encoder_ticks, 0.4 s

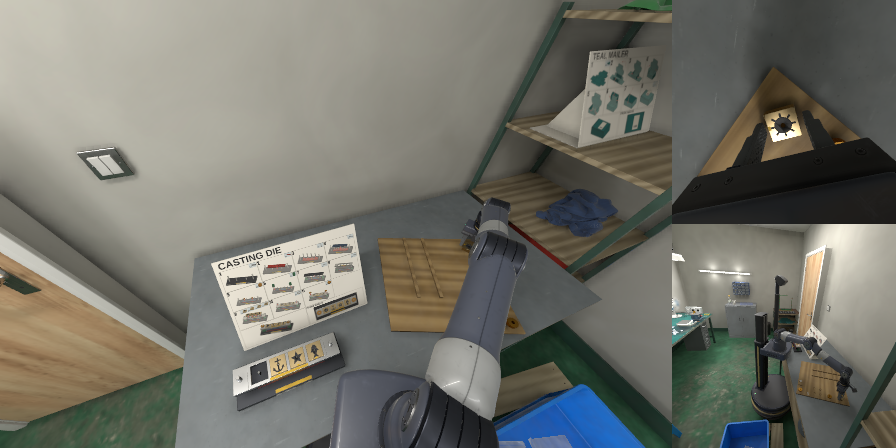R joints 25 86 14 0 73 3, 705 -300 31, 9 -5 -99, -46 -89 0, 54. Torso joints 537. Base. Head 9 45. Camera 23 165 765, 70 11 -71, 16 -99 0
2331,3030,2210,2045,2882,2079,54,537,0,0,2048,2150,2560

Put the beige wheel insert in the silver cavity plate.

2331,3031,2208,2045,2883,2078,14,537,0,0,2048,2150,2559
